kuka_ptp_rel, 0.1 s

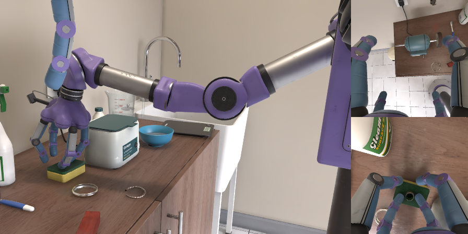R joints 51 -16 49 138 106 -85, 790 -59 56, 23 7 -97, -46 -87 -17, 50, tips 0 -35 179, 35 0 179, 0 35 179, -35 0 179. L joints 21 120 133 -105 83 -28, 471 415 425, 49 18 -85, 64 -74 21, 195, tips 0 110 179, 110 0 179, 0 -110 179, -110 0 179. Camera 95 673 442, 40 -88 -26, -90 -43 5

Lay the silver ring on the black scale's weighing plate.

R: PTP_REL {A1 -0.25, A2 -0.02, A3 0.34, A4 -0.14, A5 0.15, A6 -0.13}
R: GRIP(24.0)
R: SET_thumb({thumb_x 0.0, thumb_y 1.0, thumb_z -0.4})
R: SET_index({index_x -1.1, index_y 0.0, index_z 0.1})
R: SET_ring({ring_x 1.2, ring_y 0.0, ring_z -0.4})
L: PTP_REL {A1 -0.06, A2 0.05, A3 -0.03, A4 0.05, A5 -0.09, A6 0.01}
